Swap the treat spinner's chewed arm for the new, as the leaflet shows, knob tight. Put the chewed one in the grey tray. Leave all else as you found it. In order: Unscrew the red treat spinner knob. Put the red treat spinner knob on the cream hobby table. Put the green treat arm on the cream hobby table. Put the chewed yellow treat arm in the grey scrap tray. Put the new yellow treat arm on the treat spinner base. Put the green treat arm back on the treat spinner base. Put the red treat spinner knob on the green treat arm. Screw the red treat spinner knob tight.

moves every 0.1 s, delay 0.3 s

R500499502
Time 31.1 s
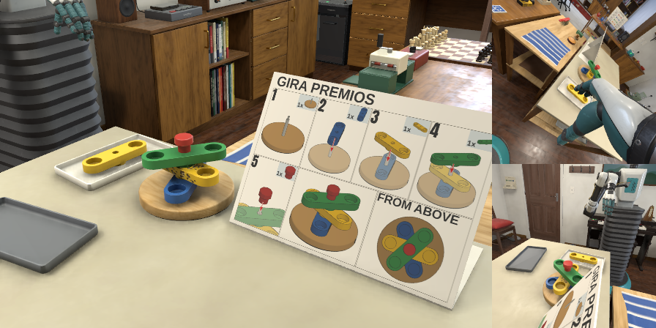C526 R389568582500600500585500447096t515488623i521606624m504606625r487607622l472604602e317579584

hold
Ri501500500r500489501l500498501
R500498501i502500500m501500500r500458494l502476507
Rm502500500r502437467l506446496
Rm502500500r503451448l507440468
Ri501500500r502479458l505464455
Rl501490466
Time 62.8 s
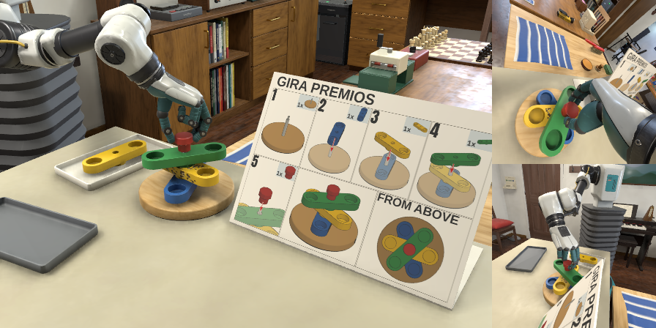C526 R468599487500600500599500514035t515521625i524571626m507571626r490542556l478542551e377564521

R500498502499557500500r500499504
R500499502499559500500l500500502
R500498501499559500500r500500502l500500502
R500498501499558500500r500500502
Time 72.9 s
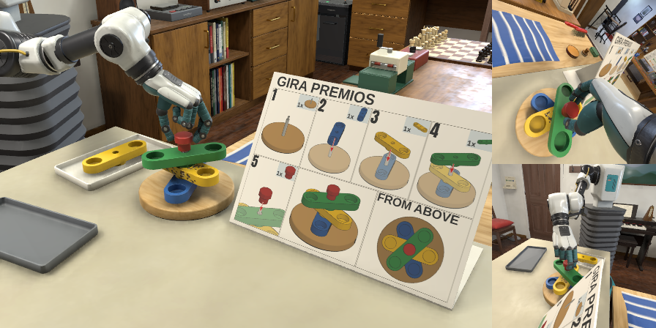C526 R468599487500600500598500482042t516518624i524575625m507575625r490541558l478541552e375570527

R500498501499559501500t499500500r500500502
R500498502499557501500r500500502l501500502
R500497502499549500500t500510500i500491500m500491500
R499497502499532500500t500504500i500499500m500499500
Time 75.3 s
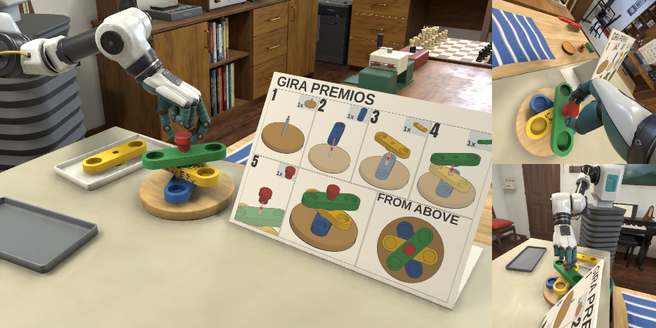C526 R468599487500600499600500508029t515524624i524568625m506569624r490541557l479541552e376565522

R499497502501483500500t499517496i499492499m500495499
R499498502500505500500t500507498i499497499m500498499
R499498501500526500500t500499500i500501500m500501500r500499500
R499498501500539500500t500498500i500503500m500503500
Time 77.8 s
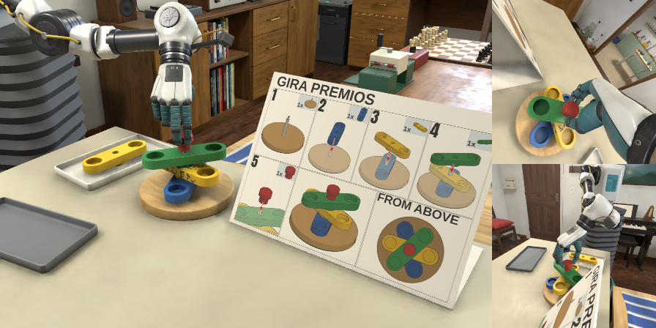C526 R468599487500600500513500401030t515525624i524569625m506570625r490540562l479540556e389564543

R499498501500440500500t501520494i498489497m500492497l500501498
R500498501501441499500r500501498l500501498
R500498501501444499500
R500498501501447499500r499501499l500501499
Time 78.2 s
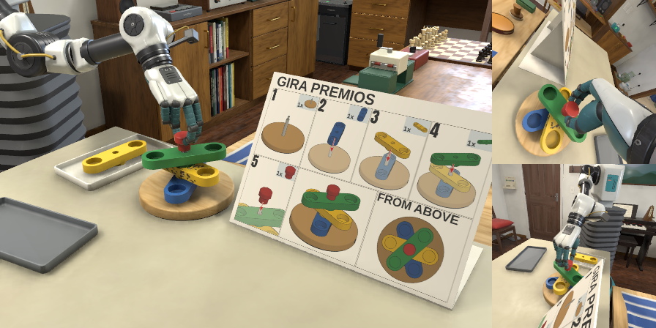C526 R468599487499600500578500437030t515525624i524569625m506570625r490540558l479540553e378571533

R500498501501451500500
R500498501501455500500
R500498501501462500500i499490498r500502499
R500497502501475499500
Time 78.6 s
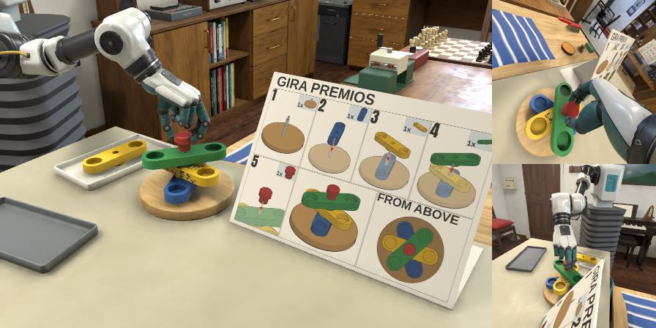C526 R468599487500600499600500508030t515524624i523568625m506569625r490541557l478541551e377564521

R499497502500493500500t500513497i500494499m500496499r500501500
R499498501500516500500t500502500i500499500m500499500r500499500
R499498502500533500500t500498500i499502500m500502500
R499498502500543500500t500497500i499504500m500504500r500499500
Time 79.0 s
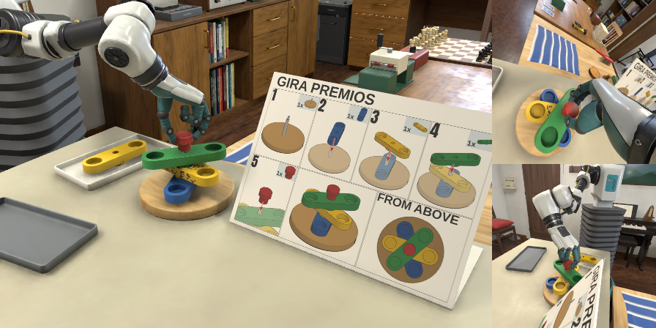C526 R468599487500600500587500550030t515524624i524568625m506569625r490543556l478542551e383554518

R499499502500548500500t500495500i499506500m500506500r500499502l500499501
R500499501500551500500i500505500m500504500l500500503
R500499501500554500500r500499505l500499503
R500498502500556500500m500501500l501497504
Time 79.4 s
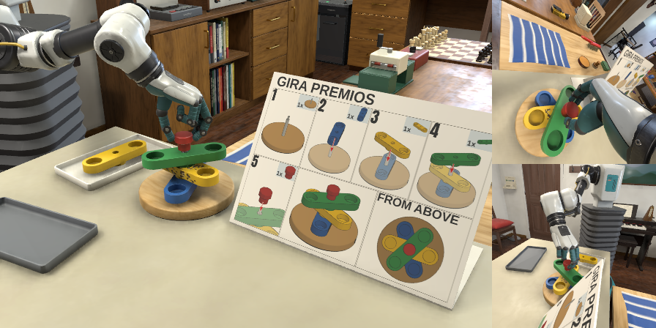C526 R468598487500600500600500508036t515521624i523571625m506572625r490542556l478541551e376567523

R499499502500558500500l501498505
R499498501499560500500r500500502
R499498501499558501500r500500502l500501503
R499498502499555501500t500504500i500496500m500497500r500500504
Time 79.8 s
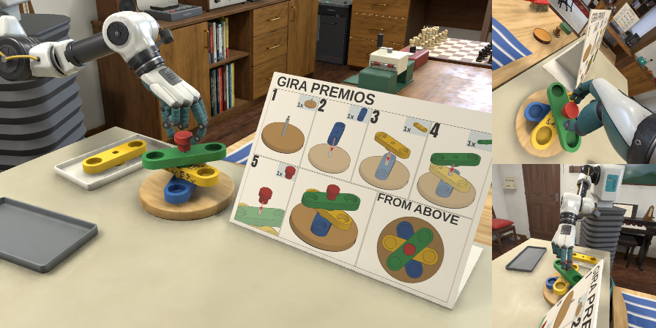C526 R468599487501600501571500430043t515517625i523576626m506576625r490540561l479538557e379571536

R499497502499541501500t500502500i500498500m500498500
R499497501499523501500t501508499i500496500m500497500r500500501l501500499
Rt500505500i500495500m500496500r500500501l501500500
R498498501t500504500i500495500m500496500
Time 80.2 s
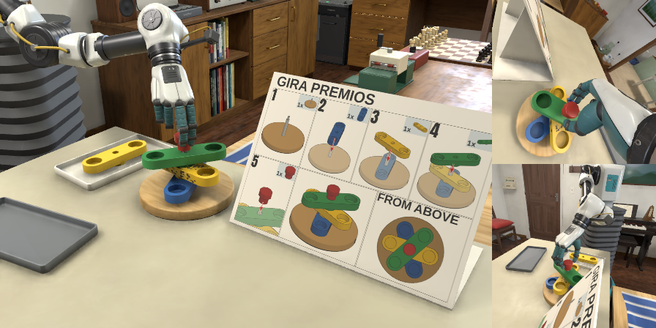C526 R468599487501600501512501401040t515519625i523574626m506574625r490540565l478539559e392561544

Rt500498500i500495500m500496500
Rt500503500i500498500m500499500
Rt500511498i499495499m500496499r500500498l500500499
R499498502500493500500t501519495i499491497m500493497r500500497l500500497
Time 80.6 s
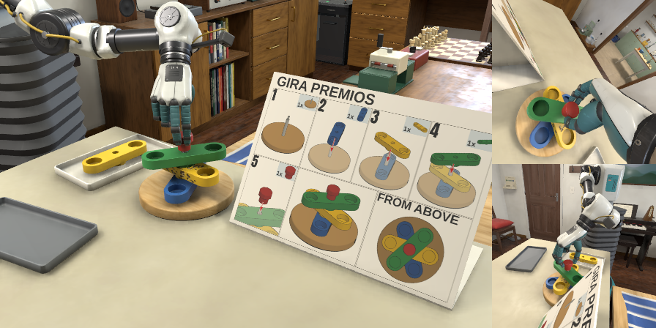C526 R468598487500600500500500400033t515522625i524569626m506570625r490540566l479539559e394559544

R499498502500476500500t501520494i499490497m500491497r500500497
R499498501500459500500t501520495i499488497m500490497r500500497l501500497
R499498501500448500500r500500497
R499498500500443499500r500500497l501501498
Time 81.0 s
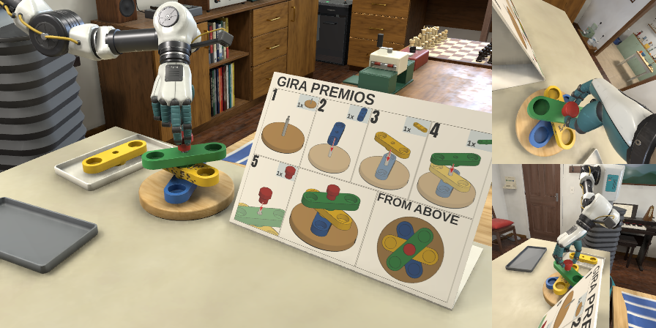C526 R468599487500600500520500402030t515525624i524569625m506570625r490540563l479539557e391562543

R499498501500441499500t501520494r500500497l500500498
R499498501500441500500
R499498501500443500500r500501497l500500498
R499498501500445500500
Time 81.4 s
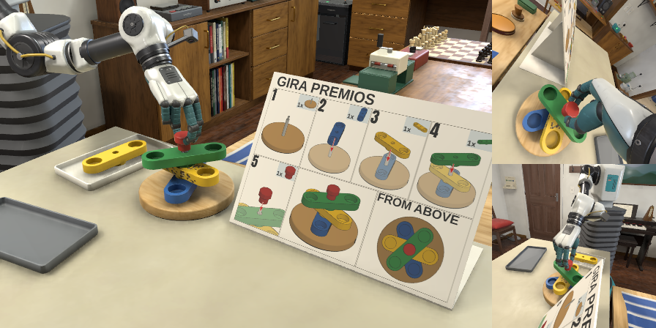C526 R468598487500600500578500437029t515525624i524568625m507569625r490540560l479540554e378571535

R500498501501449499500
R500498501501454499500r499501499l500501499
R500498501501457500500
R499498501501469500500
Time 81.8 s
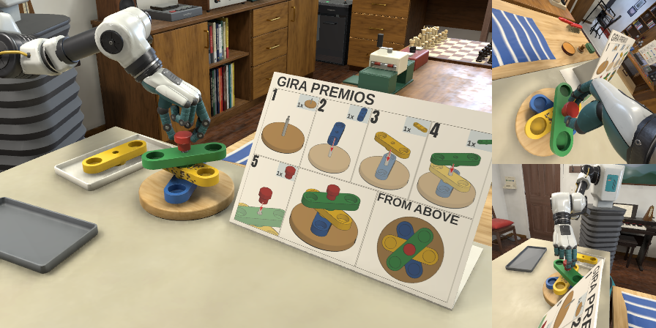C526 R468598487500600499599500517030t516524624i524568625m507569625r490541557l479540552e376565522

R499498502501483500500t501518496i499491498m499493498r500501499l500501499
R499498501500505500500t500508498i499496499m500497499
R499498501500525500500t500499500i500501500m500501500r500499500l500499500
R499498501500539500500t500498500i500503500m500503500r500499501l500499501
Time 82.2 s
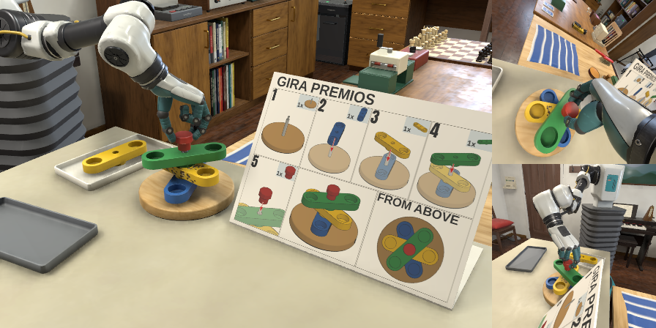C526 R468598487500600500586500550030t516524624i524568625m506569625r490542556l478541551e383554518

R499499501501545500500t500496500i500505500m500505500
R499499502501550500500t500494500i499507500m500506500r500500502l501499503
R499499502500553500500t499496500m500504500r500499506l501499504
R500498502499555500500t499499500i500502500r500499504l500499502
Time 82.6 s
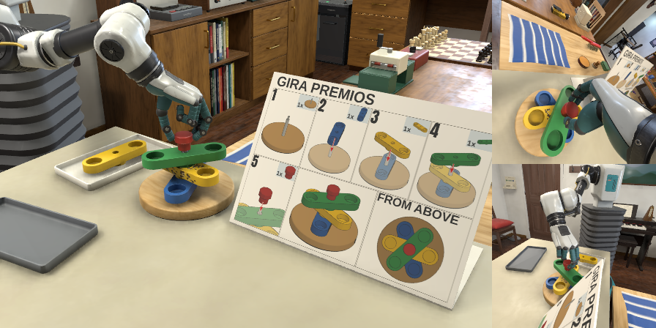C526 R468598487500600500600500499038t516520624i524572626m506573625r490541557l478541552e376565522

R500498502499557500500l500500502
R500498501500559500500r500500502l500500502
R499499501500559501500
R499498501499557501500r500500502l500500502
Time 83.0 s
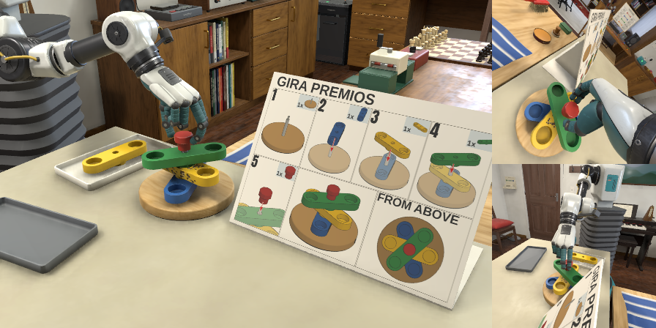C526 R468598487501600501578500437043t515517624i524576626m506576625r490540561l478540555e378571534

R499498502499549501500t500510500i500494500m500491500r500500503l501499503
R499497502499532501500m500490500
R498497502499515501500t500505500i500494500m500495500
Rt501501500
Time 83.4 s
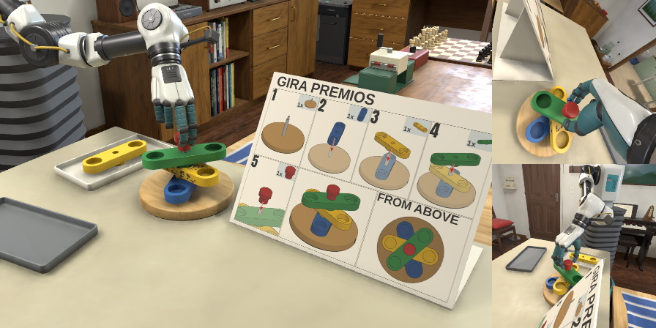C526 R468599487501600501507500400034t515522625i524572626m506571625r490540565l479539559e391563543

Rt501507498i499496499m500495498r500500499l500501499
R499498501t501516496i499493498m499491497r500500497l500500498
Rt502521494i498490497m499489496l501500497
Rt501517496i499492498m500491497r500500497l501500497
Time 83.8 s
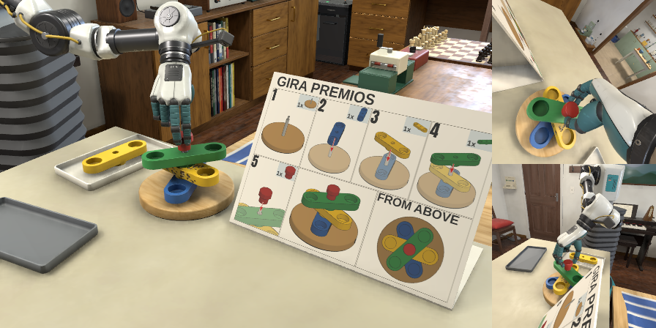C526 R468598487501600500499500400032t515523625i524569626m507570626r490540566l479539559e393559544

R499498501500499500500t501515496i499493498m500492497r500500497
R499498501500485500500t501514497i499494499m500493498r500500497l501500498
R499498501500466500500r500500497l500500498
R499498501500453500500t501515496m500492497l500500498
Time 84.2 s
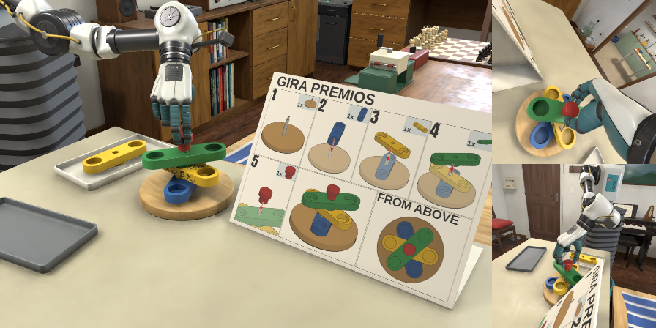C526 R468598487500600500500500400030t515524624i524569625m506570625r490540562l479539556e393559544

R499498501500446500500t501517496i499492498m500491497r500501497l500500498
R499498501500441500500t501519495i499491498m500490497l500501498
R499498501500440500500t501520495
R499498501500441500500r499501499l500501499
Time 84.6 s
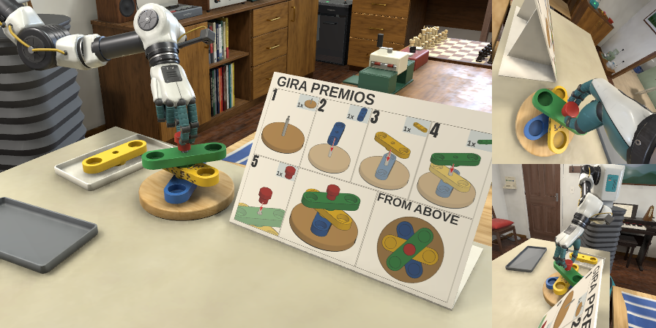C526 R468598487500600500563500422030t515524624i524569625m506569625r490540558l479539553e383569539

R499498501501444499500l500501499
R500498501501448499500
R500498501501452500500r500502499l500501499
R500498501501455500500
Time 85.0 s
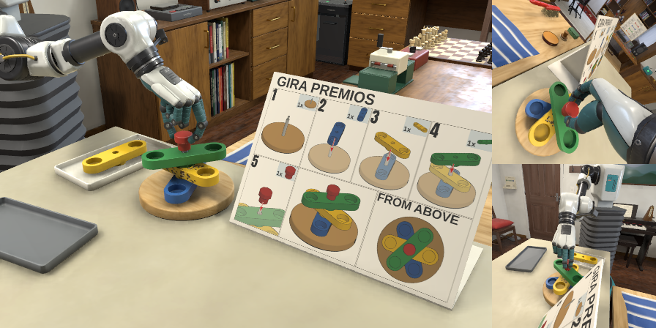C526 R468598487500600499599500483030t515524624i524569625m506569625r490541557l478541552e375569526

R500497501501462500500
R499496502501475499500t499521494
R499495502501487499500
hold
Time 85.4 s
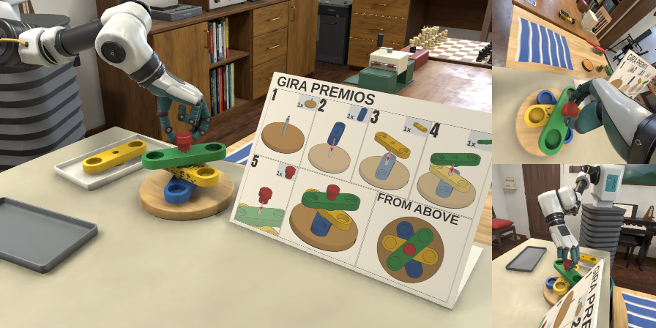C526 R468598487500600499588500547030t516524625i524568625m506568625r490543556l478542551e382556519

hold
hold
R500496502500517501500t499512497i499495499m500495498
R500496502500534501500t500502500i500499500m500499500
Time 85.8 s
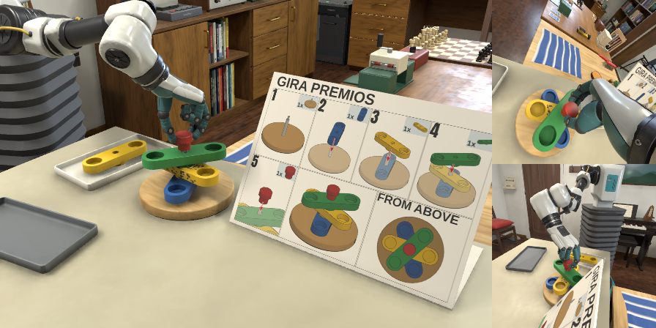C526 R468598487501600500585499553030t516524625i524569625m506569625r490543556l478542551e384553518

R499496502499543500500t500498500i500502500m500502500
R499497501499547499500t501497500i500504500m500504500
R499499502500551500500t501494500i500507500m500507500r500499501l500499501
R499500502500554500500r500497503
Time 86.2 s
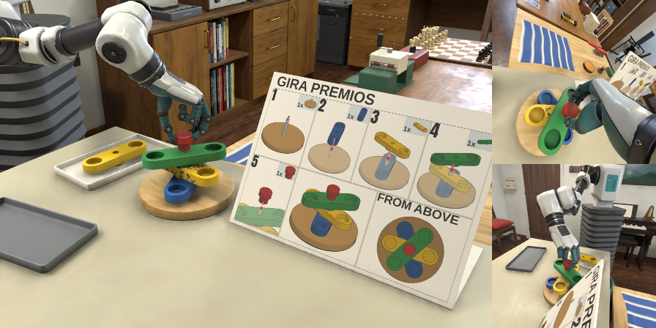C526 R468598487500600500598500520032t515522625i524569626m506570626r490543556l478542551e377563520

R500500502500556500500t500498500i500503500m500503500r500498506l501498505
R499501501499557500500l501499504
R499500501499559501500r500500503
R499500502499559501500r500500502l500500502
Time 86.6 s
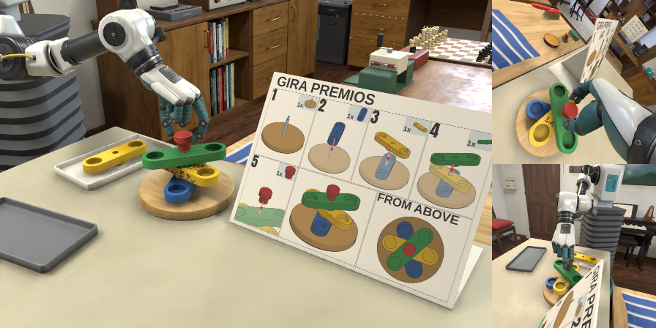C526 R468598487501600501586500449044t515517625i524576626m506576626r490540559l478540553e377571532

R499499502499557501500t500502500i500498500m500498500r500500504l500499504
R498499502499543501500t500506500i500494500m500489500
R498498501499526501500m500494500
R498499501500511501500t499505500i500494500m500494500
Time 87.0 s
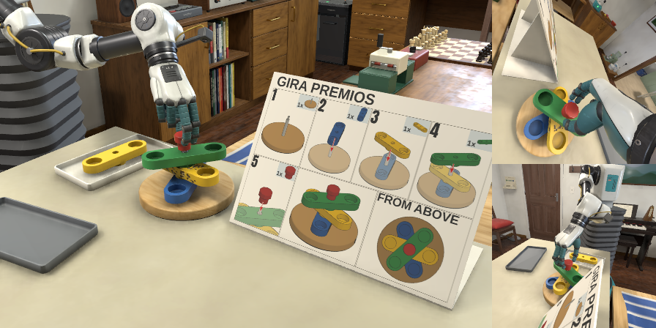C526 R468598487501600501523500403043t516518625i524575626m506576626r490540564l478539557e389564543

Rt499502500i500494500m500499499
Rt500508498i499496499m500494498r500500499
Rt501516496i499494498m500491497r500500497l501501498
Rt502521494i498491497m500488496l501501497
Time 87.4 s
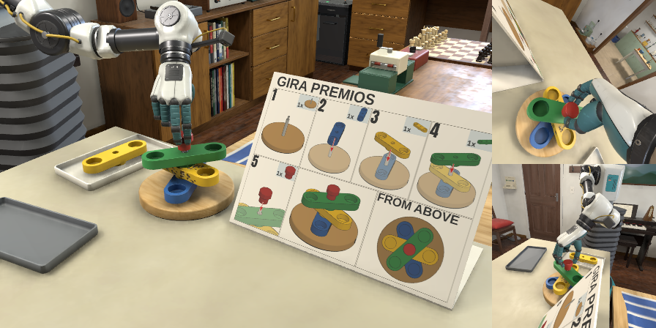C526 R468598487500600500499500400032t515522625i524569626m506570626r490540566l478539559e394559544

R499498502500496500500t502519495r500500497
R499498502500479500500t501520495i499490498m499487496r500500497l501500498
R499498501500461500500r500500497l501500498
R498498501500449500500m500488496r500500497l500500498
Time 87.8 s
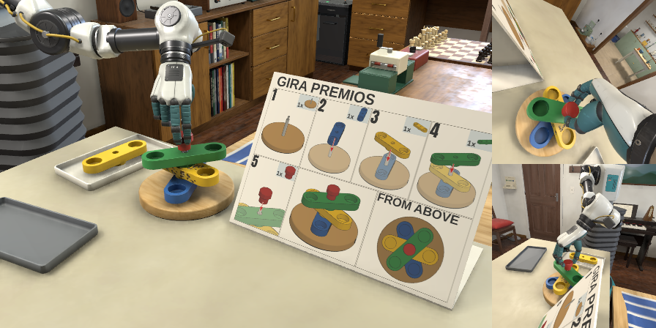C526 R468598487500600500504500400029t516525624i524568625m506569626r490540562l479539556e393559544

R498499501500444500500
R499499501500442499500t501520494r500501497l500500498
R499498501500443499500
R499497501500458499500
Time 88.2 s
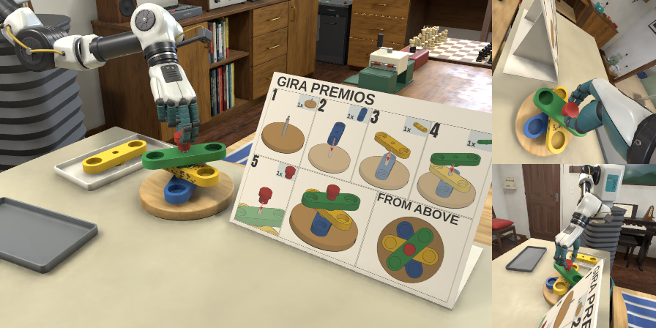C526 R468598487499600500560500420029t516524624i524568626m506569626r490540559l479539554e382570539

R499496501500477500500i498491497r500501498l500501499
R500495502501491500500
hold
Rr499501499l500501499
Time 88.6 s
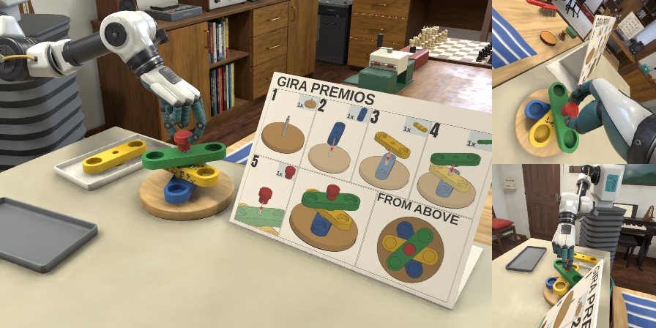C526 R468598487500600499595500468029t516524624i524567625m506569626r490542557l479540552e376570529

hold
hold
R498486499500502500500
R495475495500504500500
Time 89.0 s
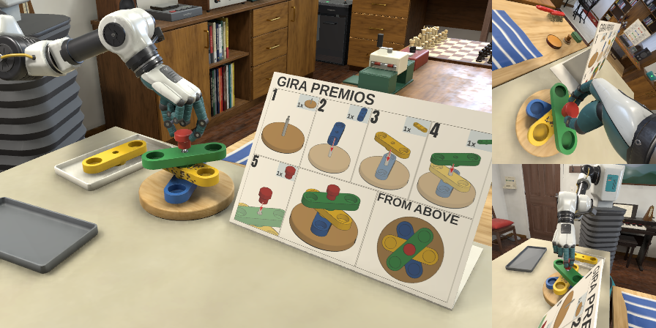C526 R468597487500600500595500469029t516524624i524567625m506569626r490542556l478541551e376570528

R486479481500507500500
R477494467500510500500
R473509460500511500500
R473517460500511500500
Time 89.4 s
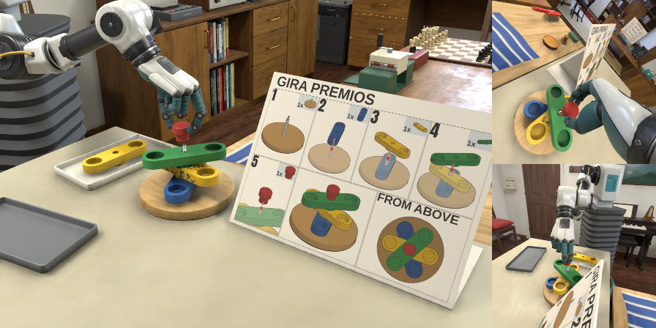C526 R466591484500600500593500464029t516524624i524568625m506569626r490543556l478541551e375569525

R474524462500510500500
R475527463499509500500
R477530466499509500500
R478532469499509500500
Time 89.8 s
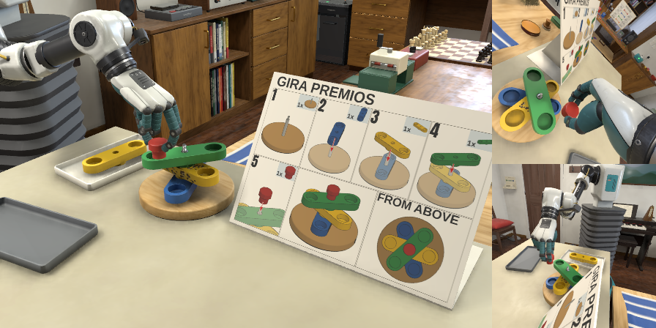C526 R455598467500600500587500451029t516524624i524568625m506569626r490543556l478541551e366569516

R481535474499509500500
R486535481500508500500
R493530491
R497523498499502499500
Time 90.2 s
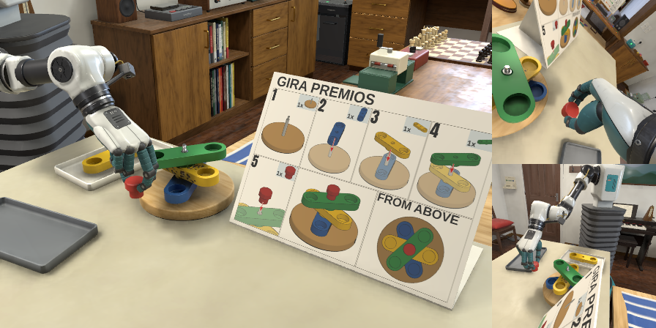C526 R447612454500600500580500440029t516524624i524567625m506569626r490543556l478541551e360569513

R499518501499501499500
R499515501
R499509501
Rt501516496i499493498m500491497
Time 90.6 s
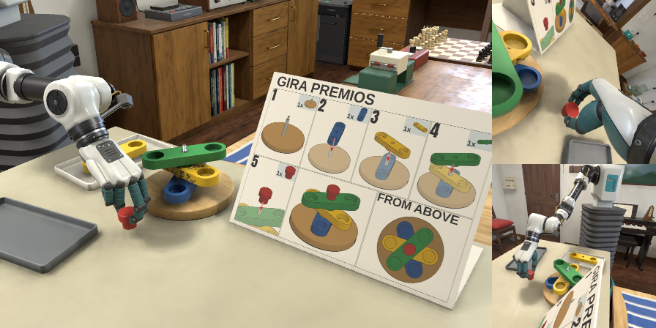C526 R445623451500600500577500437029t516524624i524567625m506569626r490543556l478541551e361570515

Rt500505499i500498499m500497499
Rt500499500i500501500m500501500
Rt500497500i500503500m500503500
Rt500495500i500505500m500505500
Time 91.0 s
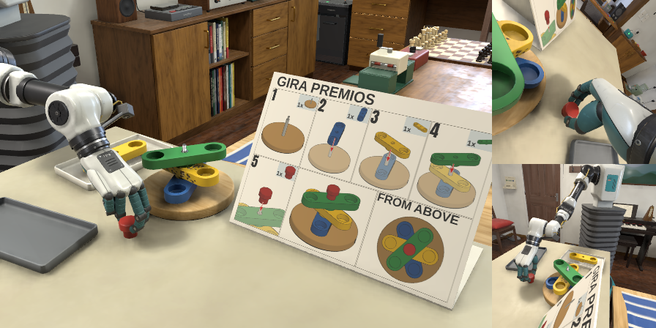C526 R445626451501600500577499436031t515523624i524568625m506569626r490543556l478541551e362571516

Rt500491500i500510500m500510499r500500503l500500503
Rt500494500i500508500m500507499r500499503l500499503
Rt500497500i500504500r500498507l501498506
Rr500499503
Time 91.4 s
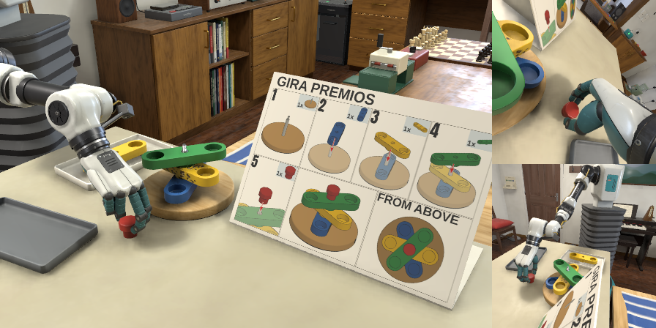C526 R445626451500600500577500436042t515518624i524574625m506575626r490542556l478541552e362571516

Rr500500502l500500503
Rt500501500r500500502l500500502
hold
Rm500499500r500500502
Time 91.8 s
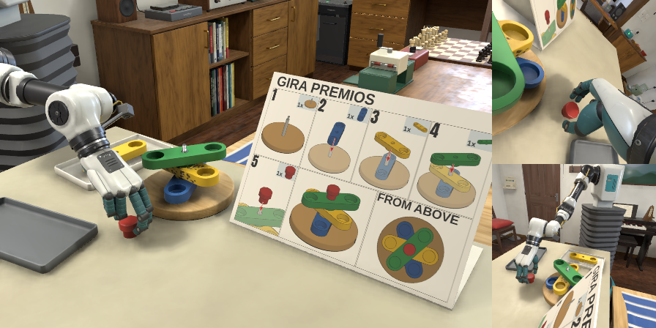C526 R445626451501600500577500436049t515515624i524578625m506579625r490541564l478539559e362571516

Rr500500502l501500501
R499490501t500491500i500509500m500509500
R499477501
R502464506502504498500r500499501
R507456514504509494500
R512455523506512491500
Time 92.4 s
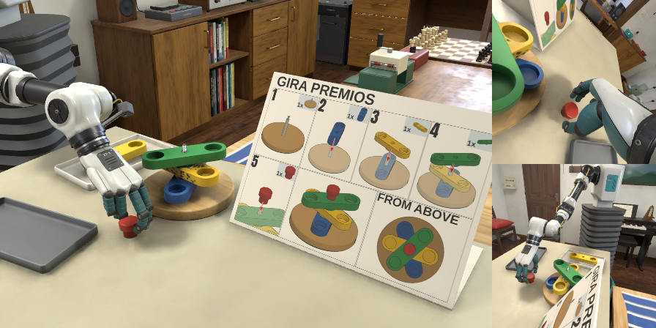C526 R445623451501600500577499436062t515509625i524585625m507586625r490541565l479539560e361570515

R517459531507514490500
R520464536507514491500
R522468539507514491500
R522472539507514490500
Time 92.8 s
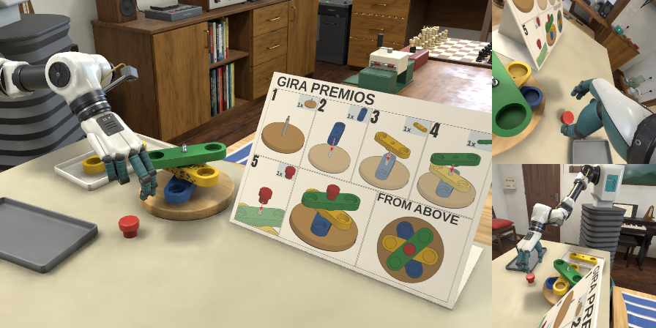C526 R450606459512599506566497425066t515506624i524587625m506588625r490540566l479539560e359572515

R522475539507514490500
R521482537507514490500
R519490534507514490500
R515500528506513491500
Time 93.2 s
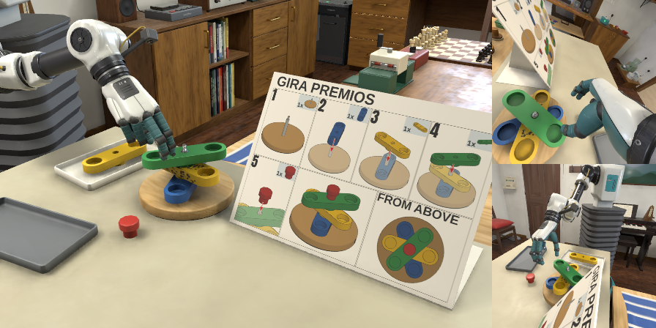C526 R461594477529595512547497412066t515506624i524587625m507588625r490540566l479539560e364575523

R509508519505510493500
R504511510503506495500
hold
hold
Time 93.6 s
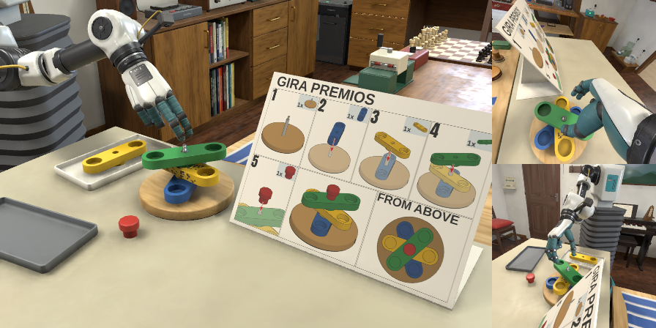C526 R467594486541590514533499406066t515506624i524587625m507588625r490540566l479539560e368578533

hold
hold
R499508502t500501500i499499500m500499500
R498517502501500500500t500502500
R498522502t500506500i500496500m500498500r500500499l500500499
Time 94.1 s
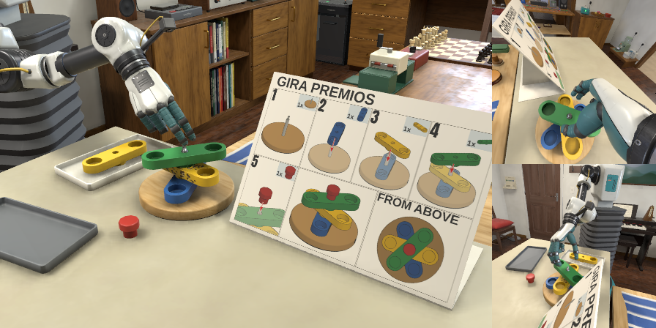C526 R467596487543589514531500405066t515506624i524587625m507588625r490540566l479539560e368579535

R498520501t500501500i500499500m500500501r500501500l500499500
R499518501m500499500
R499515501m500499500r500500501
R499508502l501500500
